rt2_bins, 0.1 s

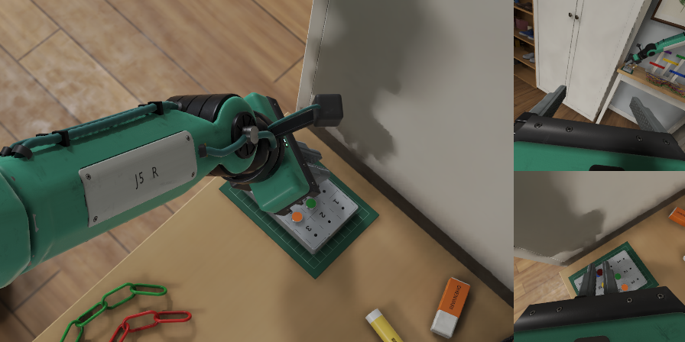R 482 -686 48, 54 -22 -82, -38 -92 -1, 12. L 455 74 154, 37 -92 -15, -91 -39 13, 110. Camera 154 -887 886, 31 26 -91, 70 -71 3

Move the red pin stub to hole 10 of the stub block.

0 128 134 126 128 128 128 234 128 128 128 128 128 128 0
